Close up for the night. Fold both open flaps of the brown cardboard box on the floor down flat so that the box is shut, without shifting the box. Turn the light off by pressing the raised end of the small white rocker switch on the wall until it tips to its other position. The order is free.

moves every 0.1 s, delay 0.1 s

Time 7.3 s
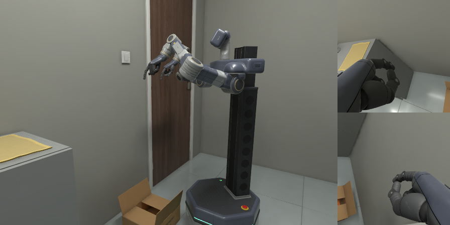C511 R500519646500600500402500479000t533578594i529610621m505540564r490538559l478537554e529514715 L479514570500600500598500521000t533422595i529390621m505460564r490462559l478463554e528502510

R501520499e499521500 L501521499e500522500
R501519500e499520500 L501520499e500521500
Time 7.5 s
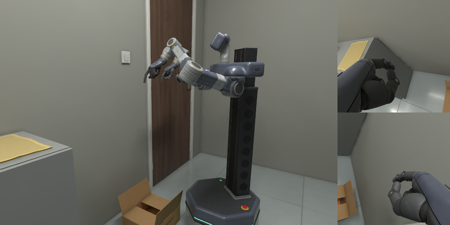C511 R500523646500600500402500479000t533578594i529610621m505540564r490538559l478537554e529519715 L479519570500600500598500521000t533422595i529390621m505460564r490462559l478463554e528507510

R501517500e499519499 L501517500e500519501
R501514499e499516499 L501514500e500517502
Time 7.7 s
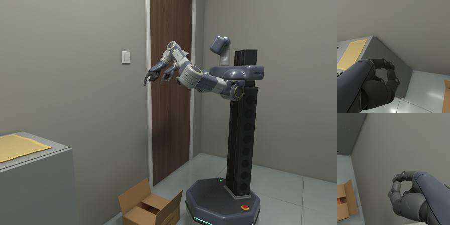C511 R500528646500600500402500479000t533578594i529610621m505540564r490538559l478537554e529523714 L479524570500600500598500521000t533422595i529390621m505460564r490462559l478463554e528511510

R502511499e499512499 L502511499e500514501
R502508499e499509500 L502507499e500509500
